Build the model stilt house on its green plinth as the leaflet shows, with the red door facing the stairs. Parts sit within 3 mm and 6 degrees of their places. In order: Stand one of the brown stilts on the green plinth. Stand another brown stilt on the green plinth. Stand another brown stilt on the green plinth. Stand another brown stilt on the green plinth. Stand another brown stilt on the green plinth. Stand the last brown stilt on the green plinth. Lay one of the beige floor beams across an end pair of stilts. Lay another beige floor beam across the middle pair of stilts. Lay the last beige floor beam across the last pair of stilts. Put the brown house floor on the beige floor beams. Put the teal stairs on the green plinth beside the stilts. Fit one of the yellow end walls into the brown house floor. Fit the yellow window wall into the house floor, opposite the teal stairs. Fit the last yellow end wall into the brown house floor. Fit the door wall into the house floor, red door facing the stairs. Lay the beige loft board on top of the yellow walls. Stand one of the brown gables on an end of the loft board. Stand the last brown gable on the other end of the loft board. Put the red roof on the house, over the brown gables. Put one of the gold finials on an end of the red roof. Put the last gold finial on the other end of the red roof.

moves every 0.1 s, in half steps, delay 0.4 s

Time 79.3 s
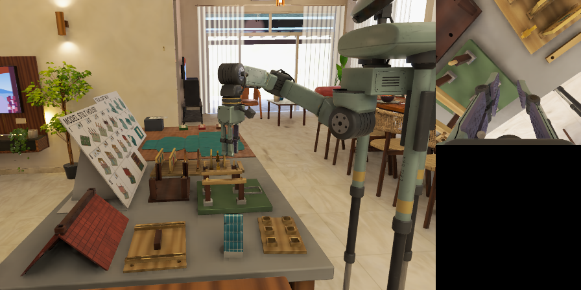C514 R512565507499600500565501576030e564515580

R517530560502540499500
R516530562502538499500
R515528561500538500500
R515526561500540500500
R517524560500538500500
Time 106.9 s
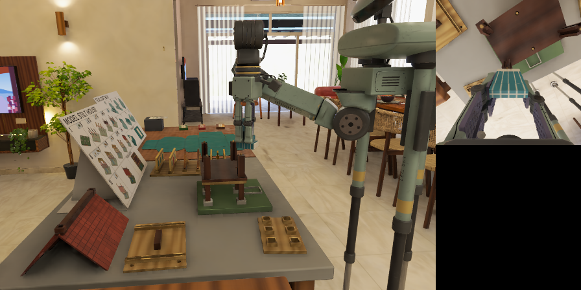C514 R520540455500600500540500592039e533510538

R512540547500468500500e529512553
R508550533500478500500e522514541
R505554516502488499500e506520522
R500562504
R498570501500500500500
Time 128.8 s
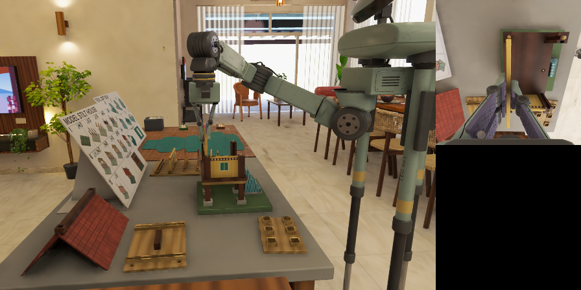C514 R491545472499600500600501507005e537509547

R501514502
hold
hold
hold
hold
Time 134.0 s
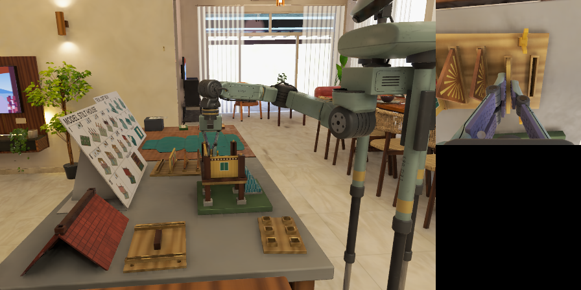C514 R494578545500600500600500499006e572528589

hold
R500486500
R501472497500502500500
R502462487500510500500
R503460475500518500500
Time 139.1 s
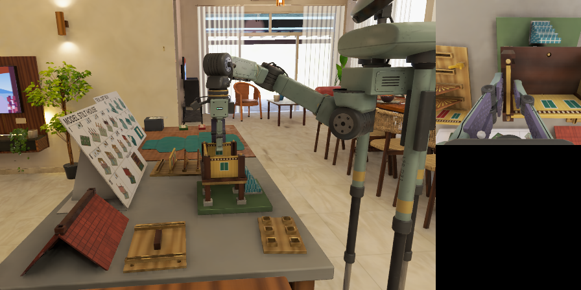C514 R501557492500600500507500400020e552508566

hold
hold
R500474500500500500503
R500450500
R499444503498498501500
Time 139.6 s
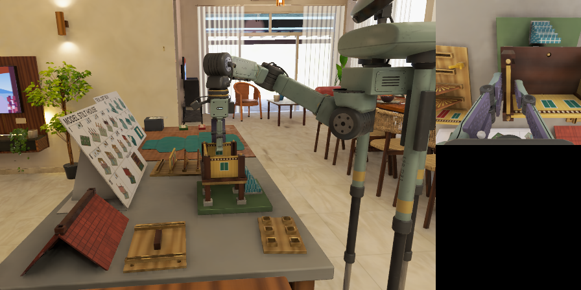C514 R501557492500600500507500400020e552507566

R495456508500494500500
R482472520499484498500
R470484532500472500500
R462496541500466500500
R459504545500462500500
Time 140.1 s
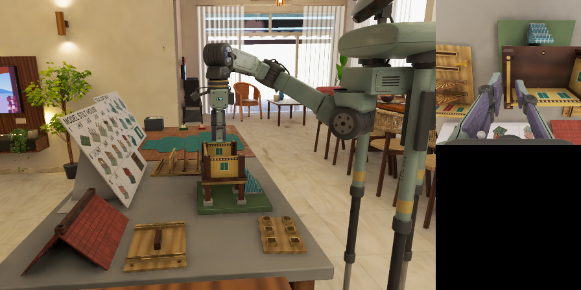C514 R501548493499600500507500400023e553504565

R459512548500460500500
R460516547502460499500
R459520545503462501500
R459526545501462502500
R460528547500462500500
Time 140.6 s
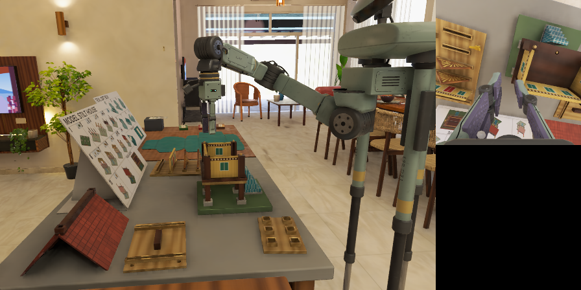C514 R493545501500600499531499405023e552507566

R460530547500462500500e496518505
R459530545501462502500e502504503
R458532546501460502500e499508503
R459532548501460502500
R459534545500460500500
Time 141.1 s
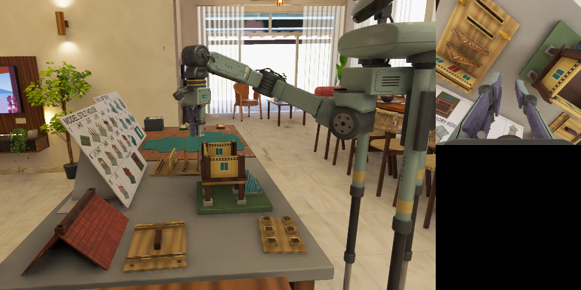C514 R483550514501600499563499422023e550515569

R461532544500462500500
R460530547501462502500
R459530545501462502500
R459528545501460502500
R459526545501460502500
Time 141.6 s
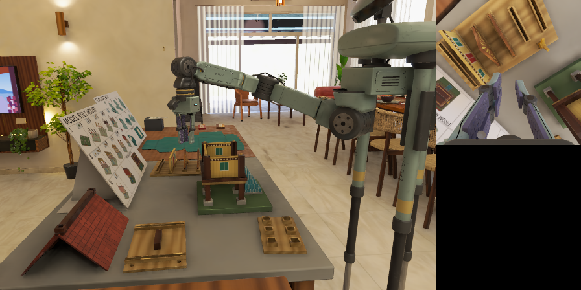C514 R472559526501600500586499449023e549519569

R461522544501464502500
R468518536500470500500
R478516525500478500500
R488510512501488502500
hold
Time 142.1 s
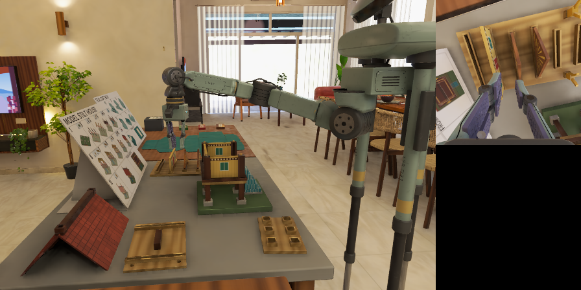C514 R461567539501600500599499483023e545524567

hold
hold
R501518502
R501534502
R500538500
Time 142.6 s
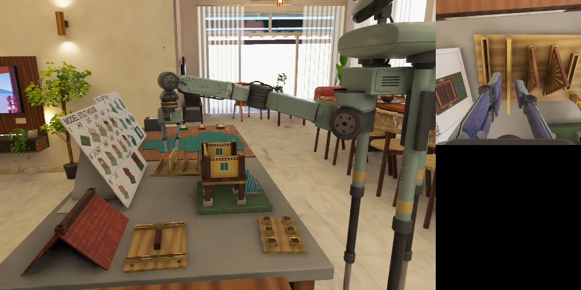C514 R456570544500600500600500500023e543526565

R499530498
R502518499
R500506500
R500500500
R500500500500500500477
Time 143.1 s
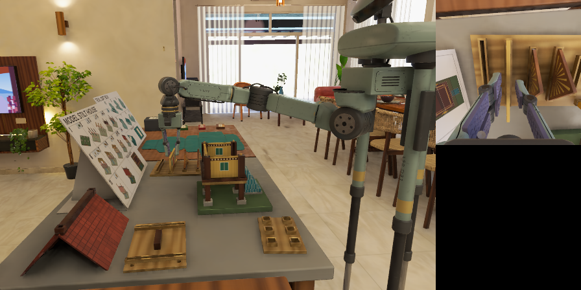C514 R456575545500600500600500500023e543529566

hold
hold
hold
hold
hold
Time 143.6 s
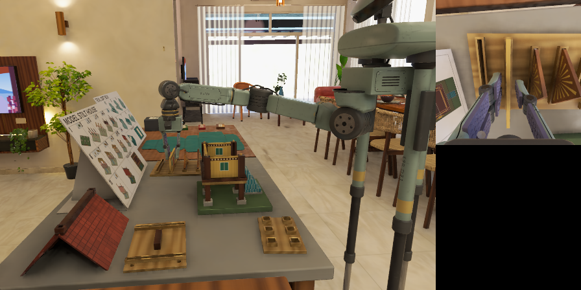C514 R456578545500600500600500500020e543530566

hold
hold
hold
hold
R500476500
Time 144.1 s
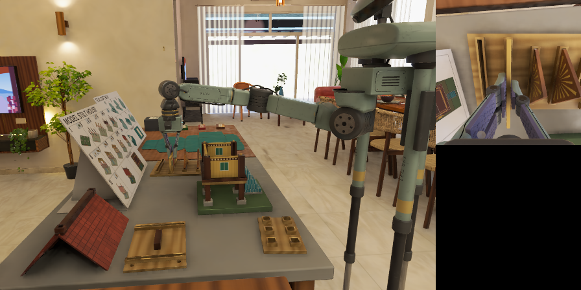C514 R456578545500600500600500500005e543530566

R502450499
R508430490
R515422479
R532416460
R546420445500498500500
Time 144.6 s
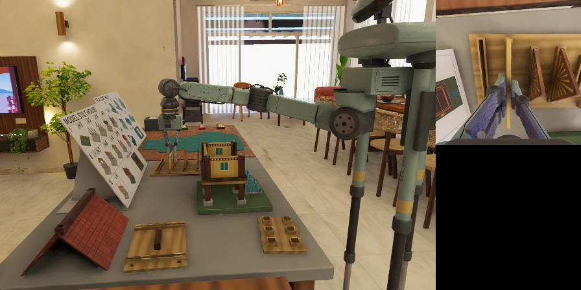C514 R456575545500600500600500500005e543529566

R558434430
R566444423499498498500
R567452421
R567452421499498498500
R569450417499498498500
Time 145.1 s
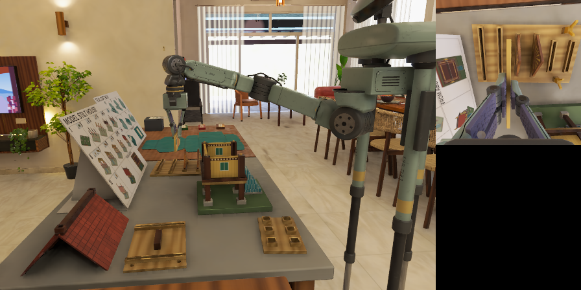C514 R464554535499600501600501501005e545519565

R568452420499498498500
R569462417499496498500
R569474417
R569486417499498498500
R567494418499498498500
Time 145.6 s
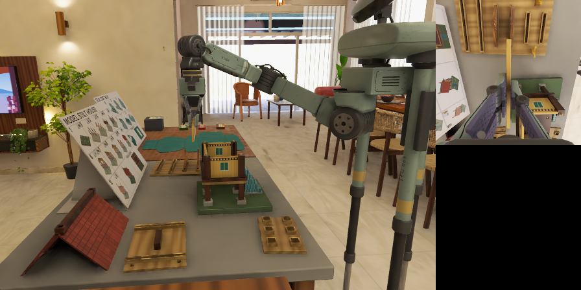C514 R482541513499600501600501502005e549510566

R567502418
R567508418499498498500
R561510426
R553510436499498498500
R538510454
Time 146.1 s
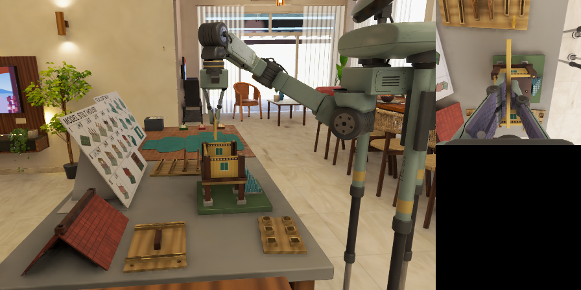C514 R500536492499600501600501505005e549504562

R523510472
R512506488
hold
hold
hold
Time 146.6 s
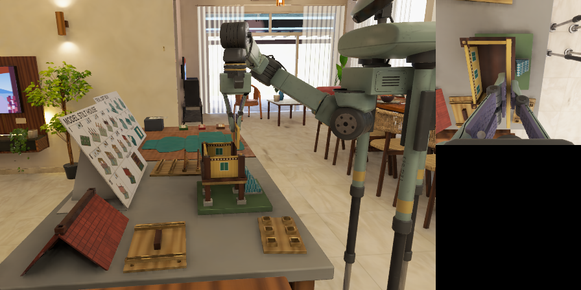C514 R513538475500600501600500506005e546501555

R497508499500498500500
R497516499
R497522499
R500524500
R500532500
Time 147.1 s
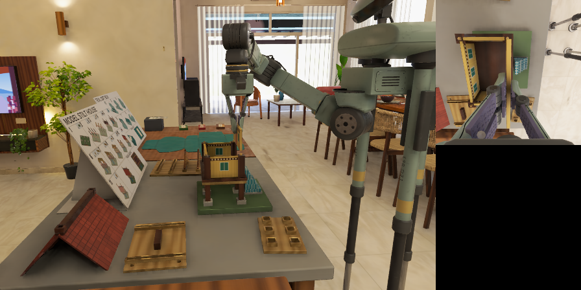C514 R514539474500600501600500506005e546501555

R500542500
R500550500
R500548500
R500540500
R500526500
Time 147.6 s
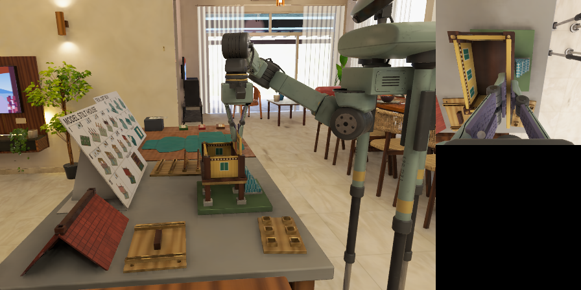C514 R514546474500600501600500507005e545504556

R500514500
hold
hold
hold
hold
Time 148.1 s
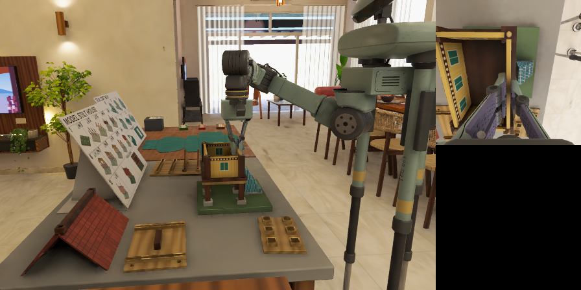C514 R514556474500600501600500507005e544509558

hold
hold
R500502500499500498514
hold
R500500500500500500500
hold
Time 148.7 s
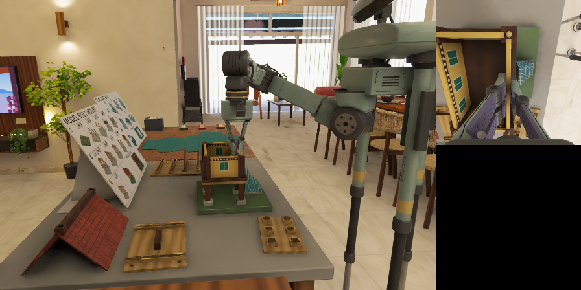C514 R514556474500600501600500507005e544509558

hold
hold
hold
hold
hold
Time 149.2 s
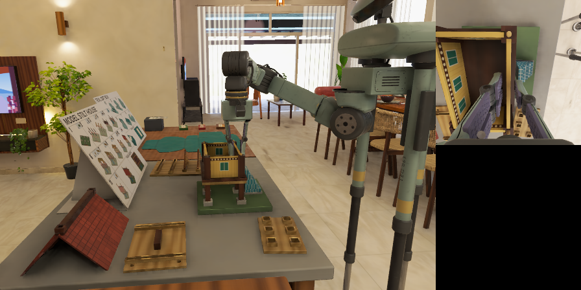C514 R514557474501600500600499507020e544509558

R500488500
R500474500
R500466500
R499464498500500500510
R491464493
R481466488
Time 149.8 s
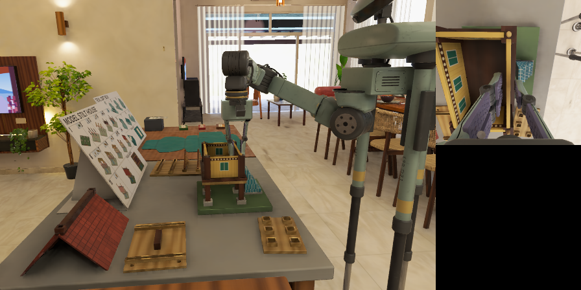C514 R514556474501600500600499507020e544509558

R463474478
R446478467500498500500
R431484459
R423492453
R419504450
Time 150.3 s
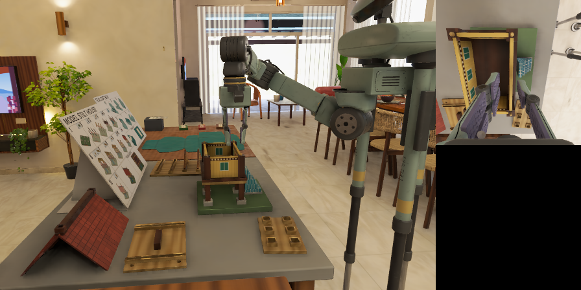C514 R512546473500600500600500507030e544505555

R421516454
R420530452499498503500
R420546452
R419562450
R419570450
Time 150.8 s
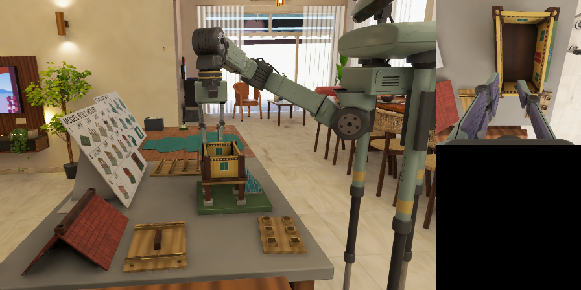C514 R494543462501600500600499508030e535505539

R423574453499498503500
R426578454
R437586461
R452590470
R472574484
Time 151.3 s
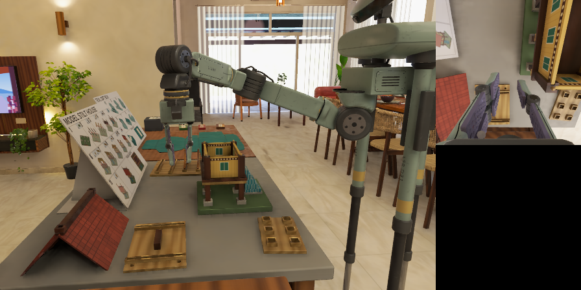C514 R473555450501600500600499509030e527513519

R486556492
R495528499
R498510501
hold
hold
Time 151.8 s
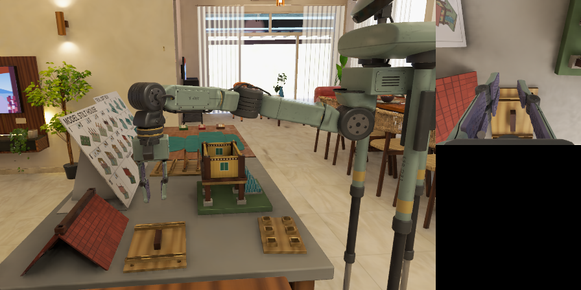C514 R459577441501600500600499510030e523525503

B500502500
B499508500
B497517500
B495525500
B494532500
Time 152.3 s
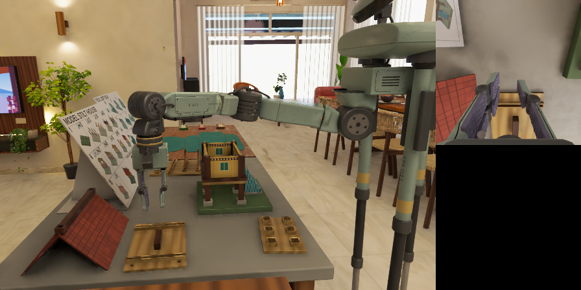C514 R458580441500600500600500510030e523527503

B494536500
B494538500
B494537499
B494533499
B495527500
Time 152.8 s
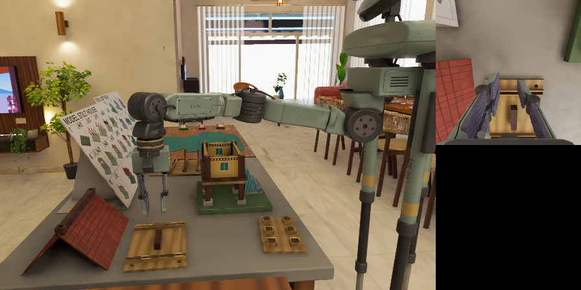C514 R460580431500600500600500510030e525527494

B497520500
B498512500
hold
R501500502
hold
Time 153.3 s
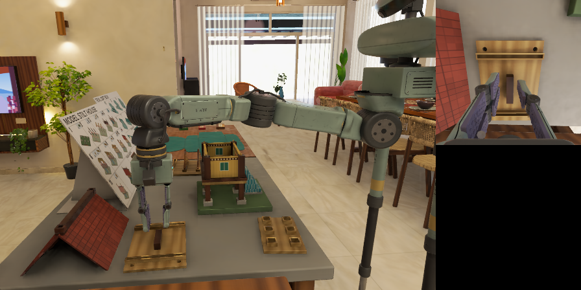C514 R464580413500600500600500510030e529527475

hold
hold
hold
hold
R500498500
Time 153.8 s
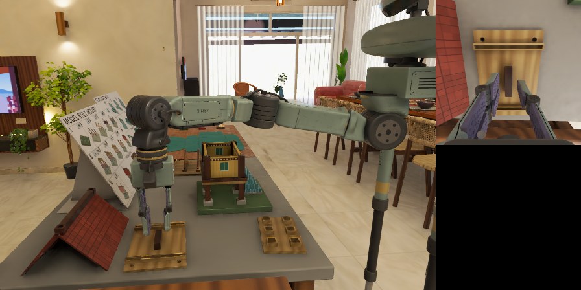C514 R465580411500600500600500510030e530527473

hold
R501496497
R501496497
R501496497
R499496498
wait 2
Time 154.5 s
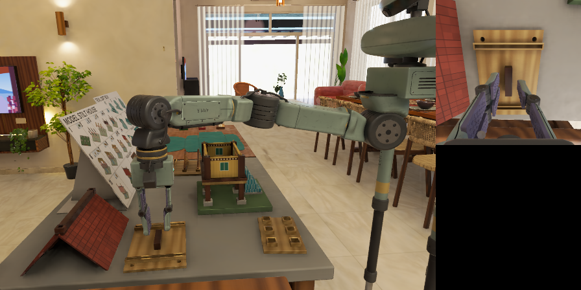C514 R465580410500600500600500510030e530527473

hold
R502518499
R503536498
R502540499
R500530500
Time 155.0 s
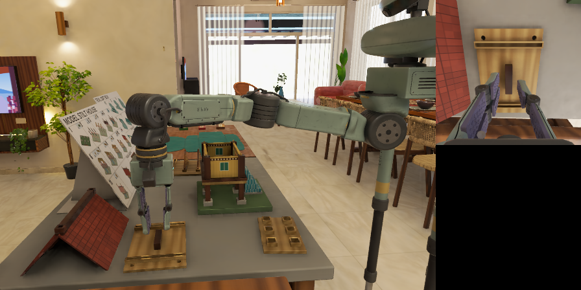C514 R465579410500600500600500510030e530527472

R500516500
hold
R500502500
R500500500500498500477
hold
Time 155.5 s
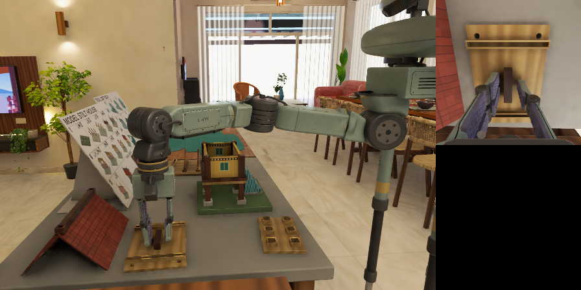C514 R466587409500600500600500510030e530530473

hold
hold
hold
hold
hold
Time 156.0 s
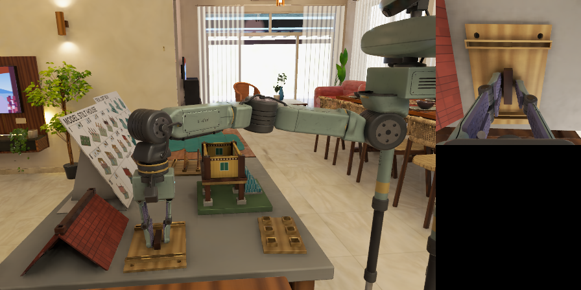C514 R466587409500600500599500510020e530530473

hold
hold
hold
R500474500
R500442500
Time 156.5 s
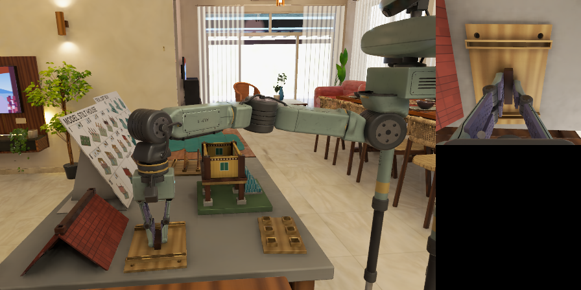C514 R466587409500600500599500510013e530530473

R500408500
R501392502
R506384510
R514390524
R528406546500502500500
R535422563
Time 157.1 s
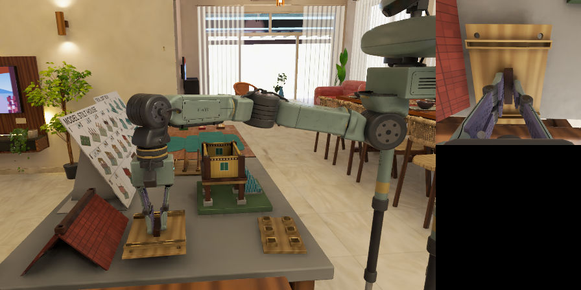C514 R465576409500600500599500510014e531525471

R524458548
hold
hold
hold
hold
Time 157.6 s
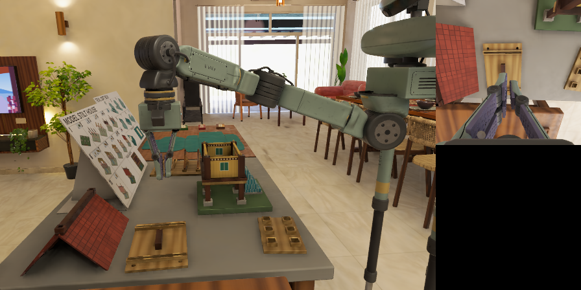C514 R471549418499600500600501509004e534512479

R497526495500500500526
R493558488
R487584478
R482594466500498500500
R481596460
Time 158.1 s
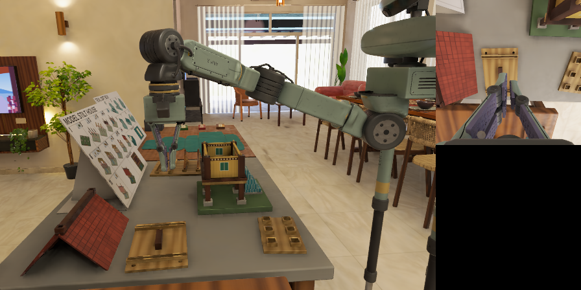C514 R472548420500600500600500510004e535511481

R480592463500498500500
R486574473
R492554484
R496526493
R498508497
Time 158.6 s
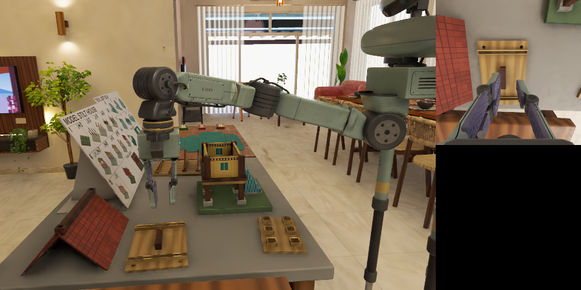C514 R468569414500600500599500510030e531521477

hold
R500500500
R500502500
R500514500
R500526500500498500500
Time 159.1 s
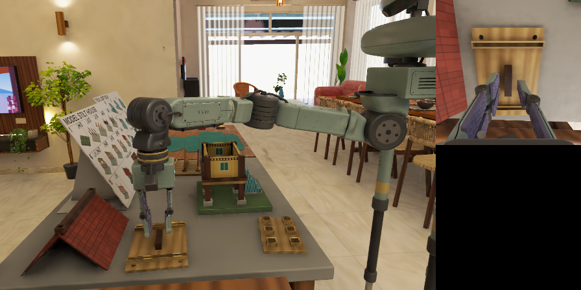C514 R466581409500600500599500511030e530527473

R500528500
R500524500
hold
hold
R500500500
R500500500500500500477
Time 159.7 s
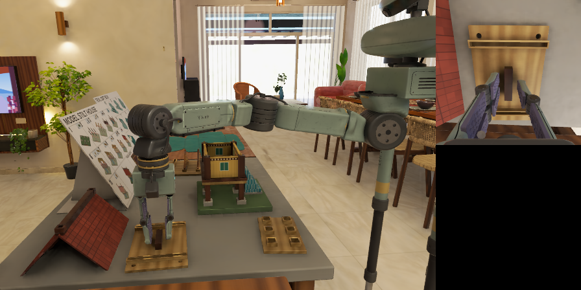C514 R466585409500600500599500512030e530529473

hold
hold
hold
hold
hold
hold
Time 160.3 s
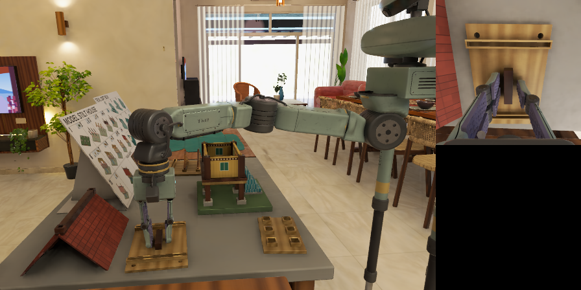C514 R466587409500600500599500512026e530530473

hold
hold
hold
R500474500
R500442500
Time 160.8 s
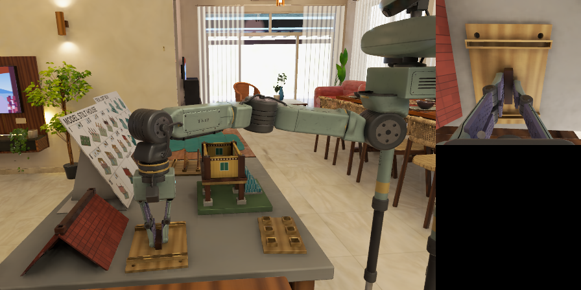C514 R466587409500600500599500512013e530530473

R500410500
R501392502
R506384510
R514388524
R526400547500502500500
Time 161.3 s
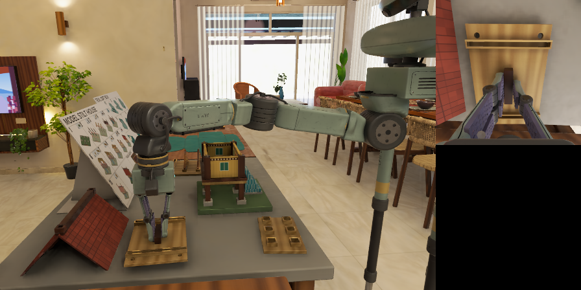C514 R466581409500600500599500512013e530528473

R538422568
R547444586
R554462598499502498500
R556478602
R556486602501502497500
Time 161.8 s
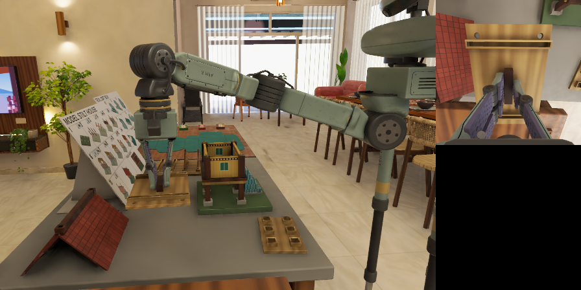C514 R469553415500600500599500511013e533514474

R555494600
R557498599501502497500
R556502602
R555504600501504497500
R551506593
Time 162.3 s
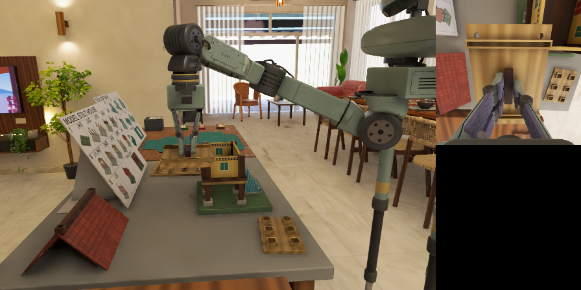C514 R483543439499600500599501510013e541507505

R544506578
R533506555
R521506534
R509506518
R501502506500500500500
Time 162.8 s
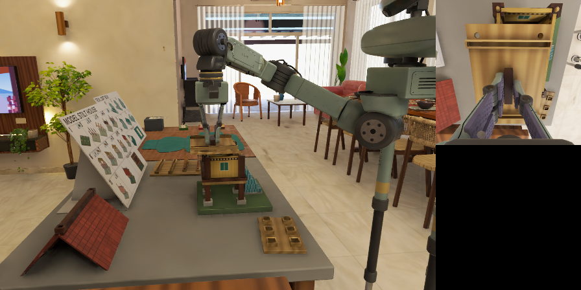C514 R497543465499600500600501508013e555507530

hold
hold
R502508499
R502516499500502500500
R500520500
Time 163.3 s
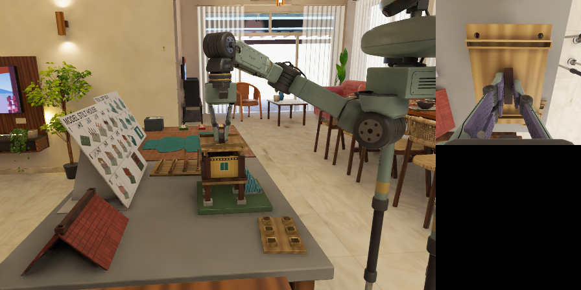C514 R502544473500600500600500508013e561508538

R500518500
hold
hold
hold
hold
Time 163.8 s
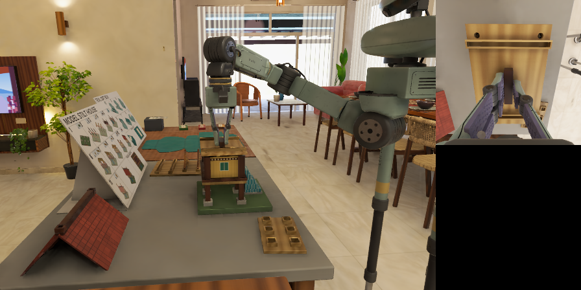C514 R503548473500600500600500507013e561509538

R500502500500500500514
hold
hold
hold
hold
hold
